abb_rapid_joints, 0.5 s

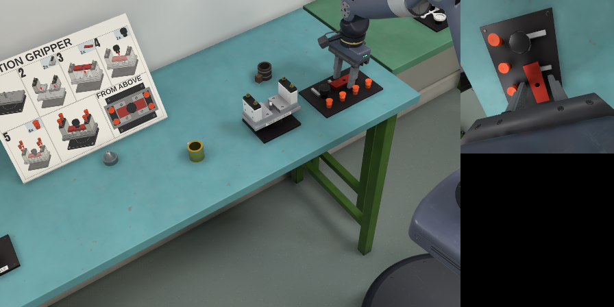R joints 10 47 74 8 60 80, 574 -61 25, 1 12 -99, 100 -6 0, 46. Torso joints 471. Base. Camera -203 880 1030, 57 -38 -73, -63 -77 -9
MoveAbsJ [9.7,47.1,73.8,7.8,60.1,79.8], vmax, fine, tool0;
g_MoveTo 45.8;
Set_torso [471.4];
Set_base [0.0,0.0,0.0];

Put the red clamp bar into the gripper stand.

MoveAbsJ [9.7,47.2,73.7,7.8,60.2,79.9], vmax, fine, tool0;
g_MoveTo 0.0;
Set_base [0.0,-0.1,0.0];
